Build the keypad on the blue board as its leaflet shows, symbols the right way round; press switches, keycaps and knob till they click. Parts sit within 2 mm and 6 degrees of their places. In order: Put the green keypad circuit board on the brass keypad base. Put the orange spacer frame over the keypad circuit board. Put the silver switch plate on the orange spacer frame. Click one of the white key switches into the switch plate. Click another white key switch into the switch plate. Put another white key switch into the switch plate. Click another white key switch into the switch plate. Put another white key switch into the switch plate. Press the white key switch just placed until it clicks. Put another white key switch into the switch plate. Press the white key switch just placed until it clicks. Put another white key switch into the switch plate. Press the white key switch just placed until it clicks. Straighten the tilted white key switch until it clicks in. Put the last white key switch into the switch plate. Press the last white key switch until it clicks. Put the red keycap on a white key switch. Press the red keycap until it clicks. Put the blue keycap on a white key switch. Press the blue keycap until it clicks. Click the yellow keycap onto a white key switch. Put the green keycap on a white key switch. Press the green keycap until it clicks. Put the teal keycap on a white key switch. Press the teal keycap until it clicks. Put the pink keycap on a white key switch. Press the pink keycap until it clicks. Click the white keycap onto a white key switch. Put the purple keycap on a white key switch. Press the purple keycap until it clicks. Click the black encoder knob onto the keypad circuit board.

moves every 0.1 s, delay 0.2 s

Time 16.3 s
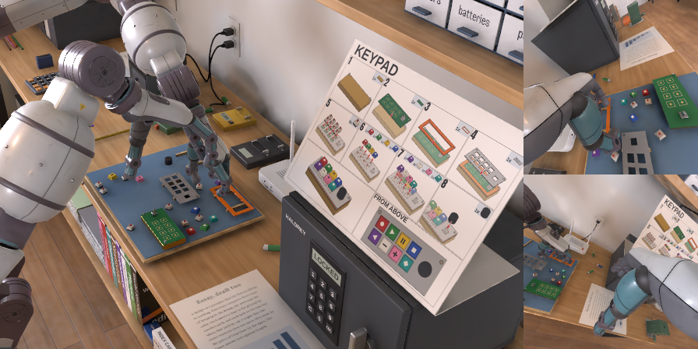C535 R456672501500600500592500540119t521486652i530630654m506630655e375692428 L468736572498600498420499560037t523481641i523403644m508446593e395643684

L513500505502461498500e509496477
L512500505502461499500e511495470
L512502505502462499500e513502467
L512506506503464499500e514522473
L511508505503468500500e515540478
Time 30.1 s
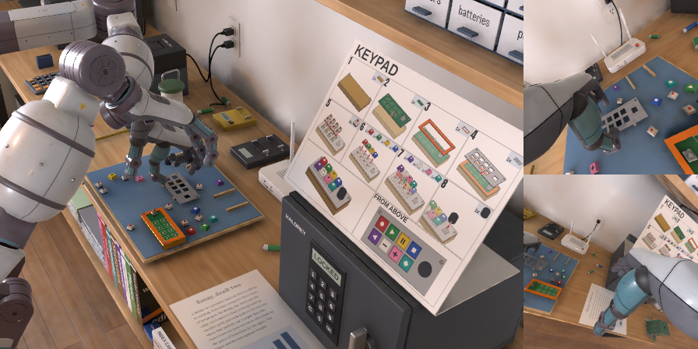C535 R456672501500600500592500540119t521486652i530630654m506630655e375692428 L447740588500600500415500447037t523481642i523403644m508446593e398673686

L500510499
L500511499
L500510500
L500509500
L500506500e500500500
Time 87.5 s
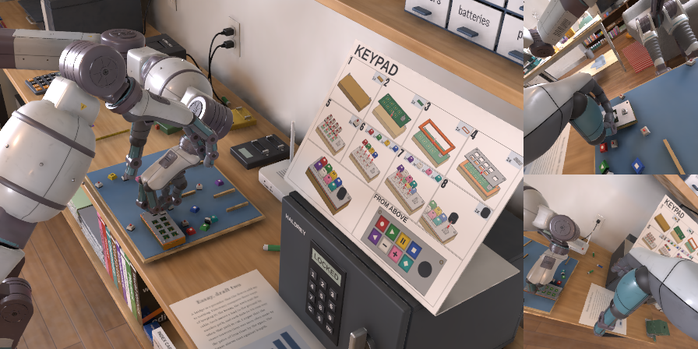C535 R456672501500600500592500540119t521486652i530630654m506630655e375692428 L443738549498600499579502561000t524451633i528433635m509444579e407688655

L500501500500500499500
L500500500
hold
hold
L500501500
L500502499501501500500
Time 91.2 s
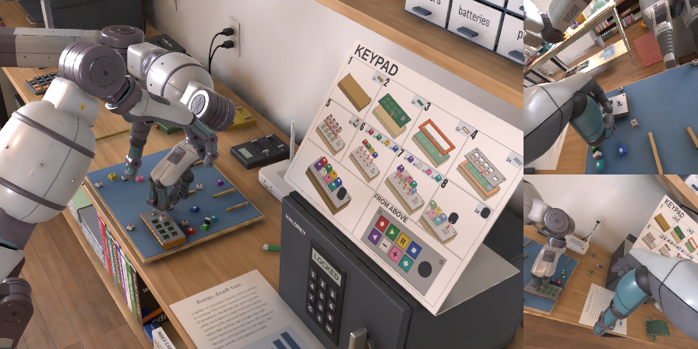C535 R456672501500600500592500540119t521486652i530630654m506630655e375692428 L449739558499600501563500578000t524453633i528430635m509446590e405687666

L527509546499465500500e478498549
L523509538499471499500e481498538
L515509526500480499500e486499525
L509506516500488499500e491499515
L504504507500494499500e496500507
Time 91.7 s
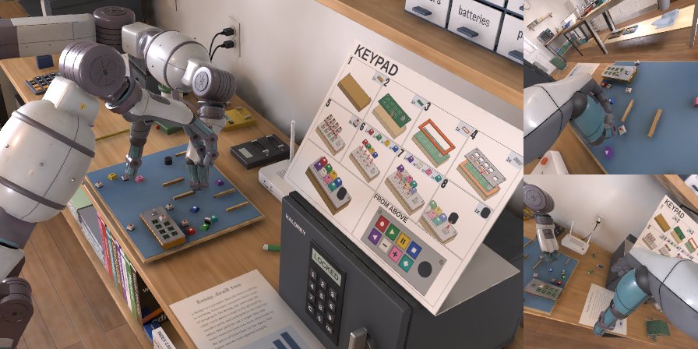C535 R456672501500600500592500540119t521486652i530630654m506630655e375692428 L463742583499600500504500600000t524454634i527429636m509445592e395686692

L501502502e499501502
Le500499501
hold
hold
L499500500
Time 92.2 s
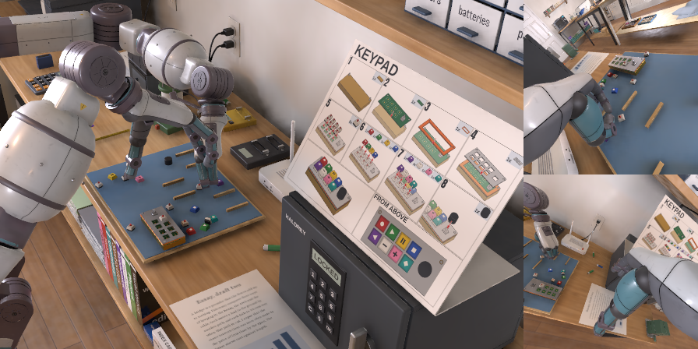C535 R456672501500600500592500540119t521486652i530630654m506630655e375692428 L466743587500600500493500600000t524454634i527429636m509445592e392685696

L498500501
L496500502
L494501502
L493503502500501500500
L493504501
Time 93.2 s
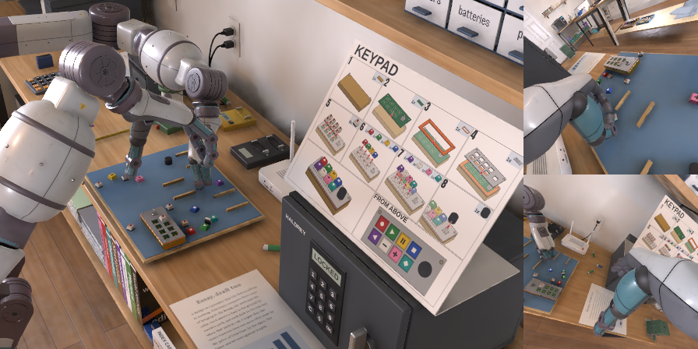C535 R456672501500600500592500540119t521486652i530630654m506630655e375692428 L462746588500600500494500600000t524454634i527429636m509445592e391687699

hold
L500502500
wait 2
L500501500t500499500
L500500500t500496500
hold
Lt500501500i500501499
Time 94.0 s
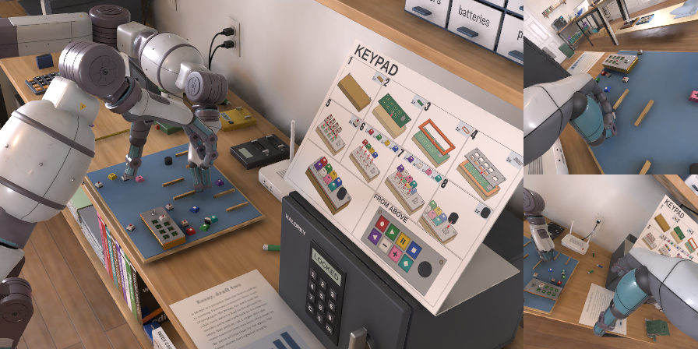C535 R456672501500600500592500540119t521486652i530630654m506630655e375692428 L462747588500600500494500600000t524454633i527429636m509445592e390688699

L500500500t500500499i501504498
Lt500499499i501505498m500500497
Lm500501496
L500499500
L500498500t500497499i500502499m500500496
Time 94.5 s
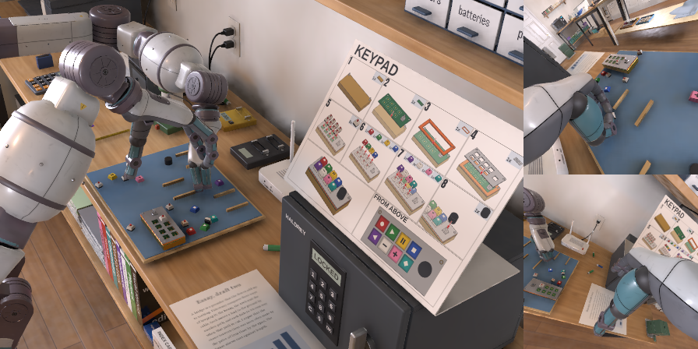C535 R456672501500600500592500540119t521486652i530630654m506630655e375692428 L462747588500600500494500600000t524452633i528432635m509445591e390688699

L500497500i500503499m500500496
L500496500t501496498m500500496e500495500
L500495499t501497499m500500496e501495499
L499492496499503500500t500498499i500501499e502497497
L497490492499506500500m500499498e505497493
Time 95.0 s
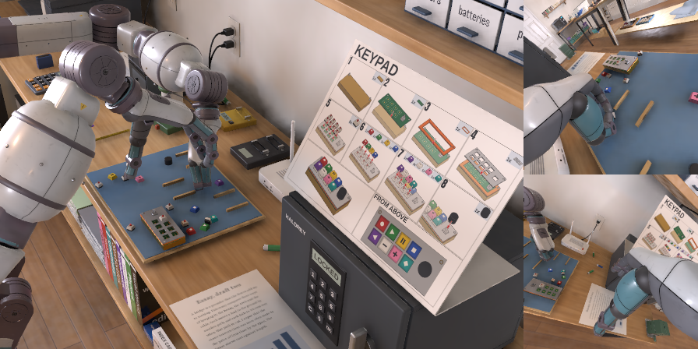C535 R456671501500600500592500540119t521486652i530630654m506630655e375692428 L462746588500600500494500600000t524451633i528432635m509446585e391686699

L495487484500510500500m500499500
L491486476500515501500m500500501
L488487467500521501500
L486488460500526500500e521500459
L485491456500528500500t501498499i501503499e522499452
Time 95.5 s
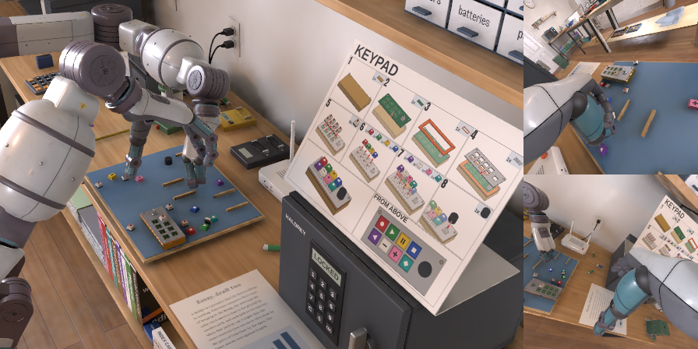C535 R456672501500600500592500540119t521486652i530630654m506630655e375692428 L459740581500600499509501600000t524451633i528432635m509445583e394685693

L485493456500528500500t501497499m500499498e521499448
L484498456500528501500i501504499m500499497e518502446
L485502458500527501500t500496498i500504498e515503445
L487506464500523500500t500495498m500500498e511504452
L490506472500518500500m500500498e508502460
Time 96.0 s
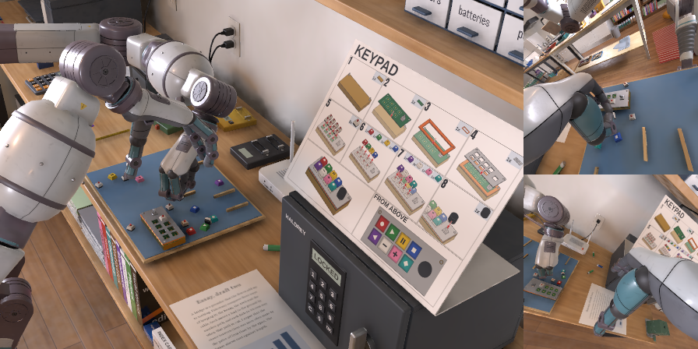C535 R456672501500600500592500540119t521486652i530630654m506630655e375692428 L451736559499600499556501583000t524451633i528433635m509445582e404686668

L493506481500513500500t501495498i501505498
L496504488500508500500i501505497
L498503495
Lt501496498i501503498
Lt500498499i500502499m500500501
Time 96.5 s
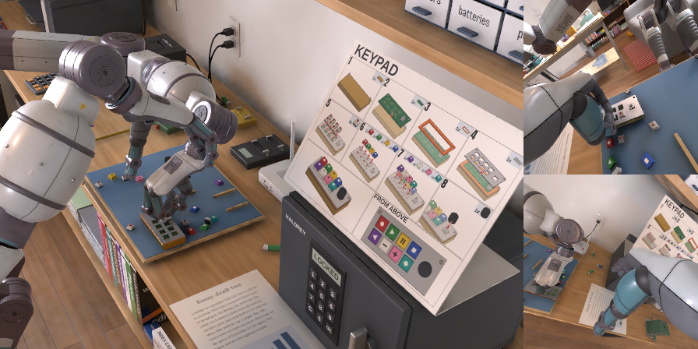C535 R456672501500600500592500540119t521486652i530630654m506630655e375692428 L446739545499600499579502561000t524451633i528433635m509445579e408688649

Lm500500503
Lm500501504
L500501500501501500500
L500502501502501500500
L500503501
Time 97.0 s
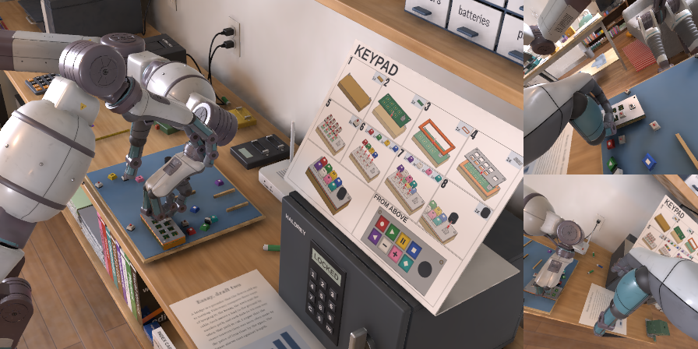C535 R456672501500600500592500540119t521486652i530630654m506630655e375692428 L446739545499600499579502561000t524451633i527433635m509445581e408688649

L500504500
L500505500
L500505500
L500503500
L500502500
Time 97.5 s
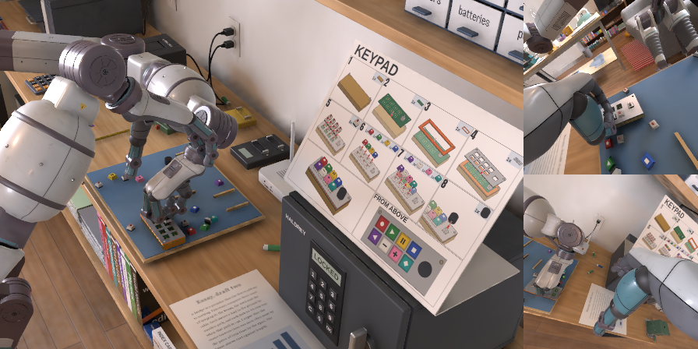C535 R456672501500600500592500540119t521486652i530630654m506630655e375692428 L446741545499600501580501560000t524451633i527433635m509446583e408689648

hold
L500501500
Lt501497499
hold
L500501500t501496498i501504498
L500503500t501494497i501506497m500499498
L500505500t501493497
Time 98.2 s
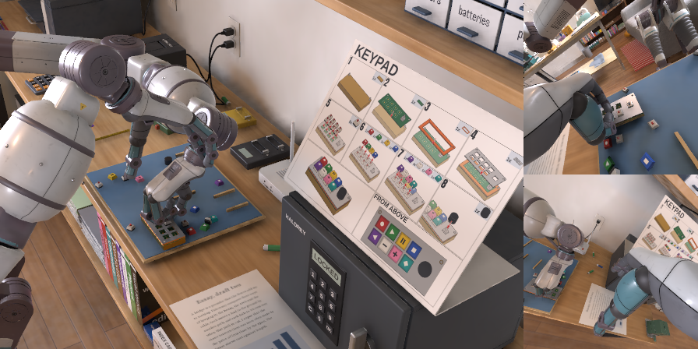C535 R456672501500600500592500540119t521486652i530630654m506630655e375692428 L446742545499600501580501560000t524451633i527432635m509446583e408689648

L500507500i501507496m500499497
L500508501t501492496i501508495
L500510501m500500498
L500510500i502508496
L500510501
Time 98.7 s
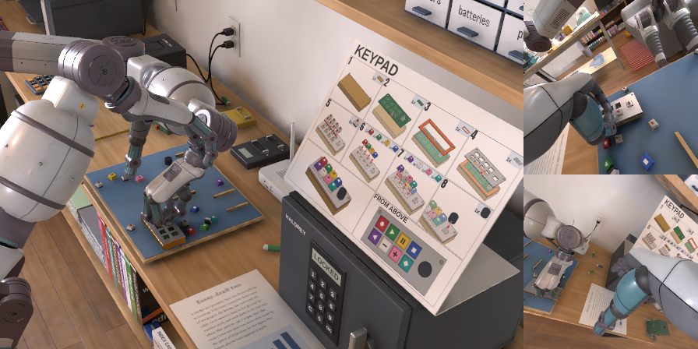C535 R455671501500600500592500540119t521486652i530630654m506630655e375692428 L446743545499600500580501560000t524451632i527432635m509444580e408690648

hold
hold
L500505501t500496499i500504499e500498502
L500501501t499500500i499500500
L500499501t500501500
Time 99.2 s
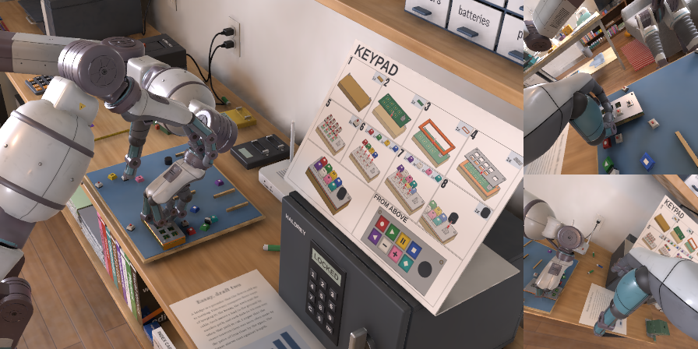C535 R455672501500600500592500540119t521486652i530630654m506630655e375692428 L446743545498600500580501560000t524451632i528432634m509444579e408690648

L500497501
L500495501
L499494501i501500500
L496495506m500501503
L491496513t500501501i500499501m500500507
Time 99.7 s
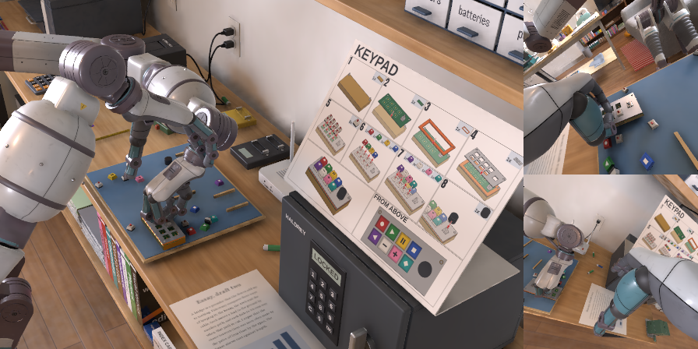C535 R456672501500600500592500540119t521486652i530630654m506630655e375692428 L446742545499600501580501560000t524452632i528432634m509444579e408689648

L483494525i499498501m500502509e495498533
L475493537t500502501m500501509e491497547
L468494547m499500507e485499558
L464496553e480502562
L463502555500500500500e476505562
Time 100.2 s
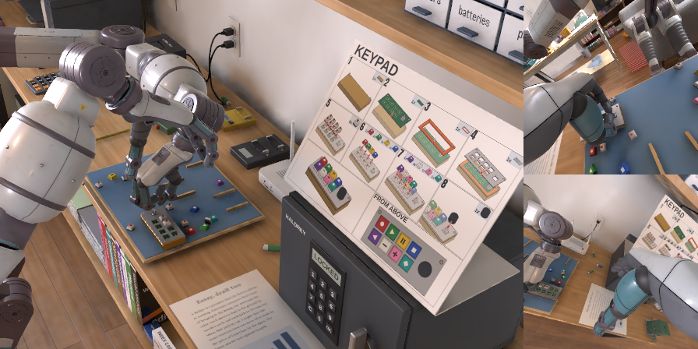C535 R456672501500600500592500540119t521486652i530630654m506630655e375692428 L435738561500600501580500560000t524453633i527430635m509446590e404688669

L463507554m500500501e472506561
L466510550500499501500e472507553
L471510543e473507544
L479509530e480506530
L487506518
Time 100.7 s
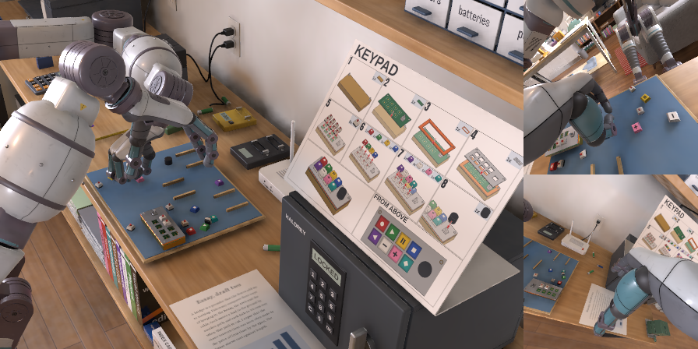C535 R456672501500600500592500540119t521486652i530630654m506630655e375692428 L417742588501600500579499561000t524454633i527430635m508446592e390691699

L494504508
L499501503
hold
hold
L499500501
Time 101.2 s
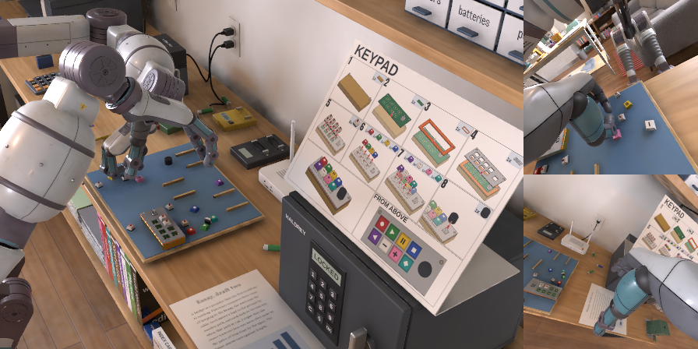C535 R456672501500600500592500540119t521486652i530630654m506630655e375692428 L414743593500600500579500561000t524454633i527430635m508446592e386692704

L499500502
L498500504
L498501506
L498502507
L497504507
L498506505
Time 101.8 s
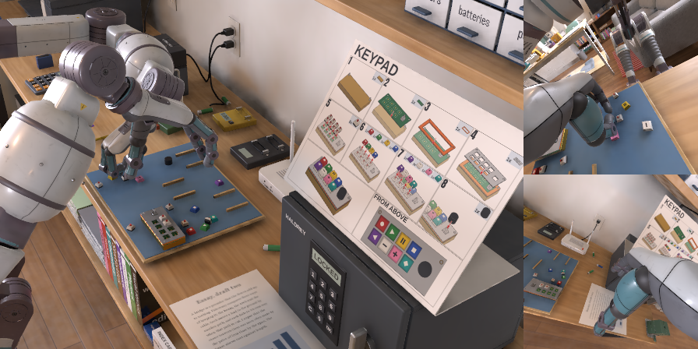C535 R456672501500600500592500540119t521486652i530630654m506630655e375692428 L413743595500600500579500561000t524454633i527430635m508446592e385692705

L499507503
L500507501
L500506500
L500505500
L500503500e500498500
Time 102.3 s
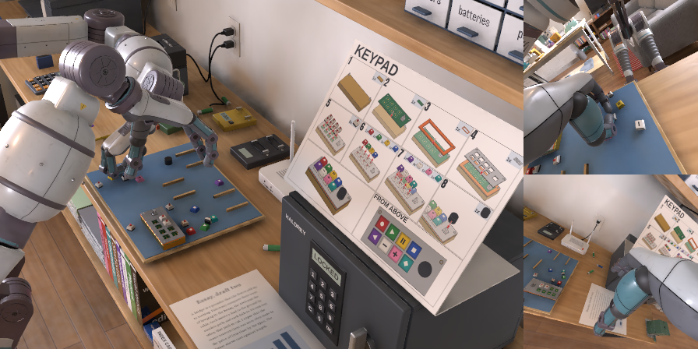C535 R456672501500600500592500540119t521486652i530630654m506630655e375692428 L412747597500600500579500561000t524454633i527430635m508446592e384694707

hold
hold
hold
Lt500497500
Lt500496500
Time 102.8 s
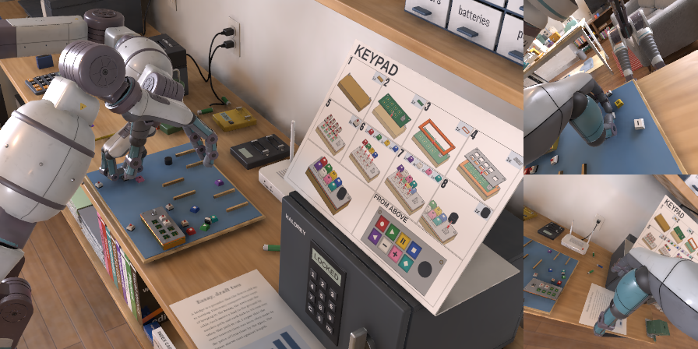C535 R456672501500600500592500540119t521486652i530630654m506630655e375692428 L412748597500600500579500561000t524454633i527430635m508446592e384694707

L500500500t500496500
Lt500501500i500501500
Lt501499499i501504499m500500498
Li501504498m500500496
L500500500t500497499
L500499500i500502499m500500496
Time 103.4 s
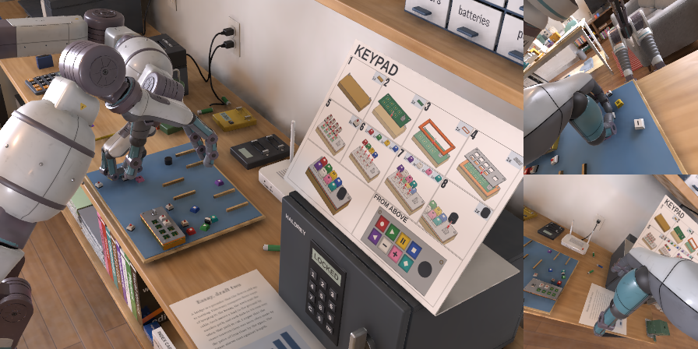C535 R456672501500600500592500540119t521486652i530630654m506630655e375692428 L412747597500600500579500561000t524452633i527430635m508446592e384694707

L500498500t500497499i500502499m500500496
L500497499i500503499m500500496
L503496495t501496498i501504498m500500496
L507495489m500500496
L513492480m500500496
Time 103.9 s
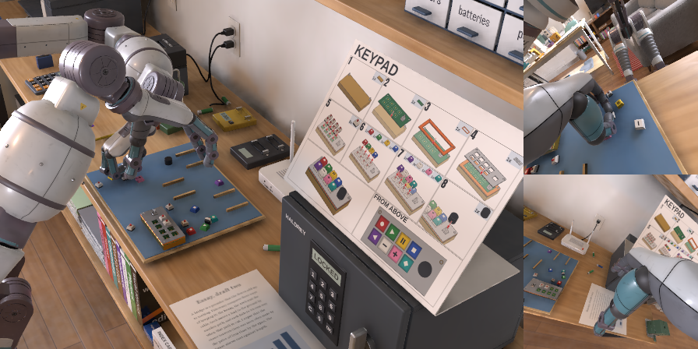C535 R456672501500600500592500540119t521486652i530630654m506630655e375692428 L412747597500600500579500561000t524451633i528432635m508446585e384693707

L520489471e521493472
L526486461i500504498m500499498e526490461
L530485454499500500500m500499498e528491453
L532485451499500500500e527491449
L532487451e524491448
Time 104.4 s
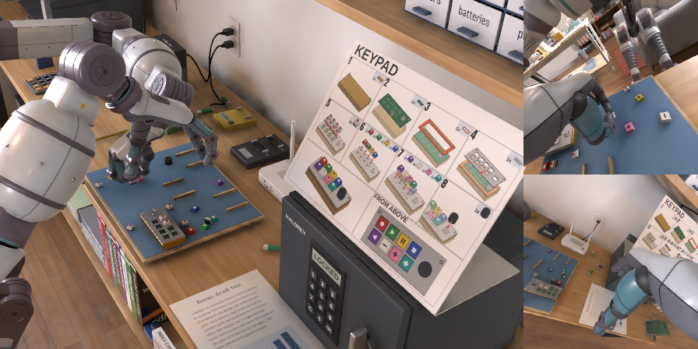C535 R456672501500600500592500540119t521486652i530630654m506630655e375692428 L420742584499600500579500561000t524451633i528432635m508445580e393691694

L532489451e521492446
L532492451e518493444
L531498453e515495444
L528503457e511498448
L523508466499500499500e507501457
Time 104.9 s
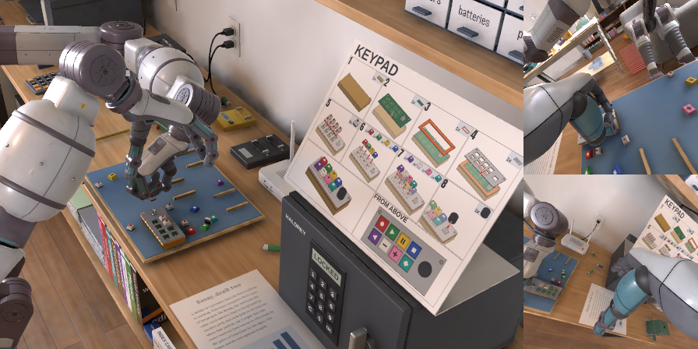C535 R456672501500600500592501540119t521486652i530630654m506630655e375692428 L439735555498600500579502561000t524451633i528432635m508445579e407686658

L517509475e504501468
L510508486
L504506495
Lt500496498
Lt500498499i500502499
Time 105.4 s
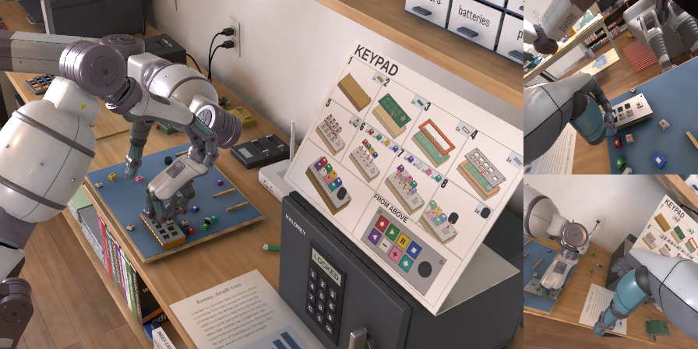C535 R456672501500600500592500540119t521486652i530630654m506630655e375692428 L448739541498600499579502561000t524451633i528432635m508445579e409687643

L500500500t500499499m500500502
Lm500500503
Lm500500504
L501501500500501500500i500501500
L501502501500502500500
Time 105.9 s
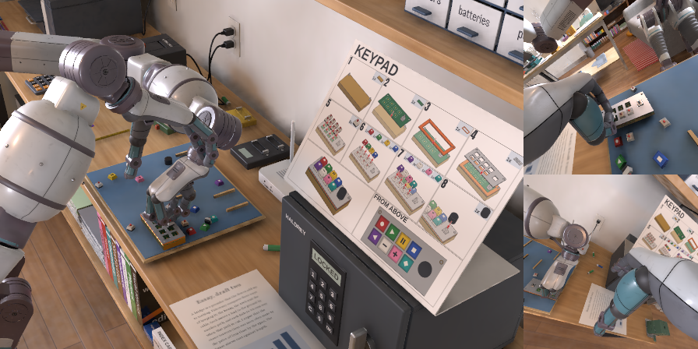C535 R456672501500600500592500540119t521486652i530630654m506630655e375692428 L448739541499600499579502561000t524451633i528432635m508445580e408687643

L500504500501503500500
L500505500501503500500
L500505500m500501501
L500504500500501500500
L500504500
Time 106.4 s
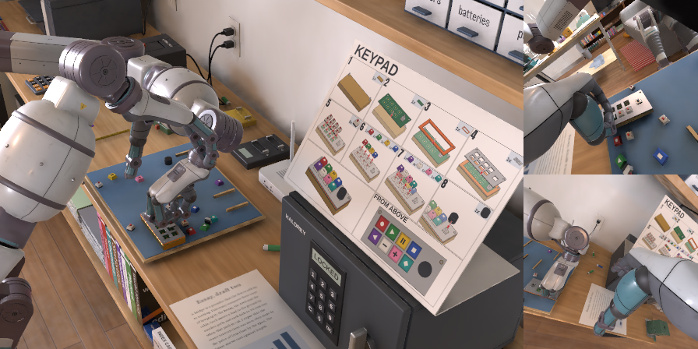C535 R456672501500600500592500540119t521486652i530630654m506630655e375692428 L448740541499600500582501558000t524451633i527432635m508445583e409688642

hold
Li500502499
L500501500
hold
hold
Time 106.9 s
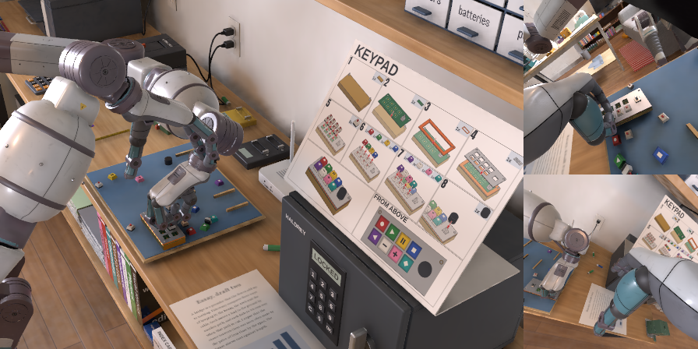C535 R456672501500600500592500540119t521486652i530630654m506630655e375692428 L448742541499600500582501557000t524451632i527432635m508446584e408689641

L500502500t500497499i501503498m500499499
L500505500t500495498i501505497m500499497
L500507500i501506497
L501509501t501494498i501507496m500500497
L501510501i502508496
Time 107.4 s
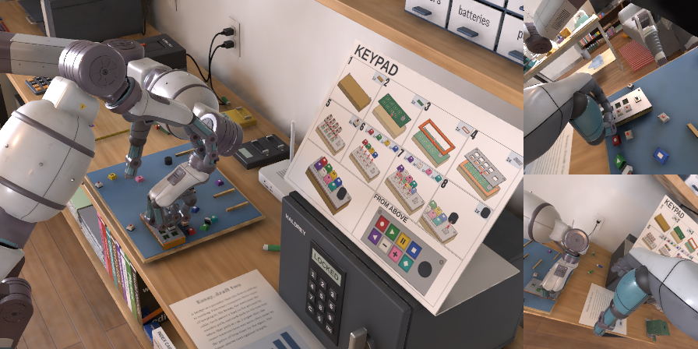C535 R456672501500600500592500540119t521486652i530630654m506630655e375692428 L448742541499600500582501557000t524450632i528431635m508445583e408689641

L501511501t501493498m500499498
Li501508497
hold
hold
hold
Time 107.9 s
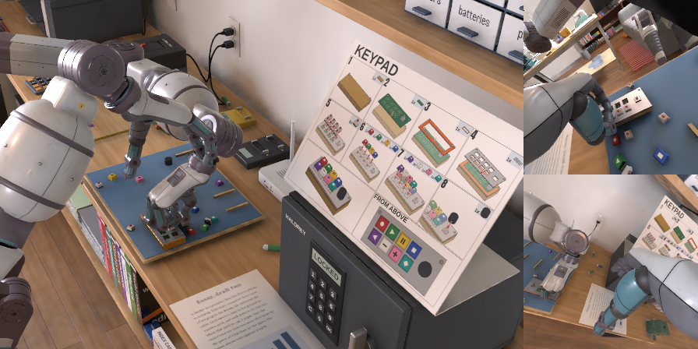C535 R455671501500600500592500540119t521486652i530630654m506630655e375692428 L448743541499600500582501557000t524450631i527431635m508444579e408690641

L501506501t501495499i501506497
L501502501t500498500i500502499
L501500501t500501500i500499500
L501498501i500500499e501496500
L501496500i500501500e501495499
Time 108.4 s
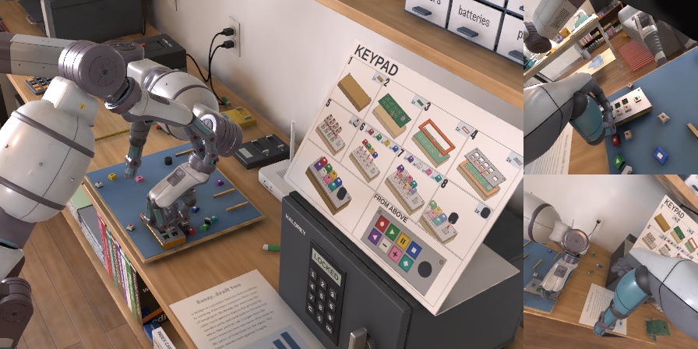C535 R456672501500600500592500540119t521486652i530630654m506630655e375692428 L448743541499600500582501557000t524449631i527430635m508444579e408690641

L499495501t500499500i500501500e501496501
L495496504500499500500t500501501i500499501m500501506e500498508
L490496509500498500500t501502502m500500507e498500519
L480495519500496500500t501503502m500500507e496501535
L470494528500494500500m500500507e493501550
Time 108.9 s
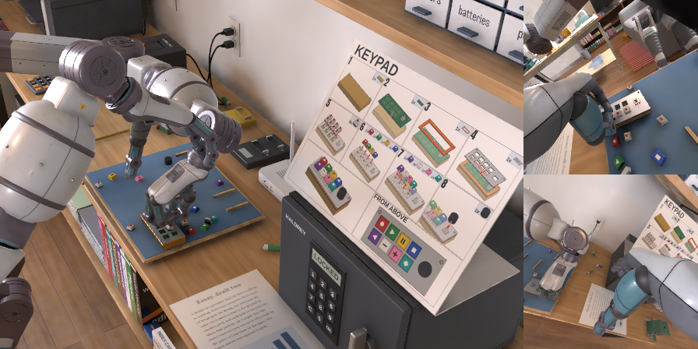C535 R456672501500600500592500540119t521486652i530630654m506630655e375692428 L447741542499600500581501558000t524451631i527430635m509445582e408688643

L462493536499492500500m500500503e488501562
L456494540499491501500t500501500m500500503e483500567
L453497543500491501500m500500502e479502565
L453501543500491501500e475504563
L453505542500491501500m500500502e471505561
